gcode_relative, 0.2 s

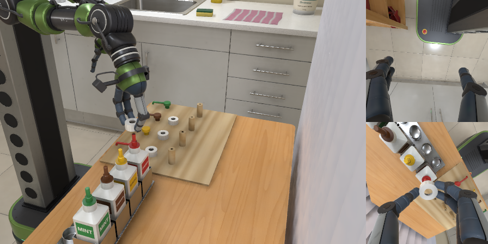R 536 -372 974, -2 1 -100, -83 55 3, 28, tips 0 -22 145, 12 23 146, -12 23 146. L 122 222 820, 0 0 -100, -100 0 0, 126, tips 0 75 145, 12 -74 147, -12 -74 147. Base. Camera 871 -1015 1394, -27 82 -50, 95 31 1

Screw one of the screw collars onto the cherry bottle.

T1 G91 G1 X-0.1 Y-0.2 Z-5.8 A0.0 B0.0 C0.0 S13.0
